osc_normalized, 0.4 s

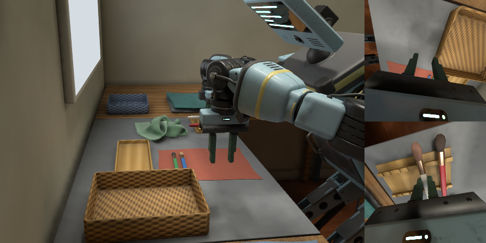R 411 -354 49, 1 0 -100, -1 100 0, 13. L 510 245 131, -1 1 -100, 100 0 -1, 36. Base. Camera 719 987 472, -14 -94 -31, -99 14 2

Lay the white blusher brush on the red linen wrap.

[0.191, 0.507, 0.089, 0.005, 0.003, 0.548, 0.86, 0.000, 0.000, 0.000, 0.000, 0.000, 0.000, 0.35, 0.000, 0.000, 0.000]
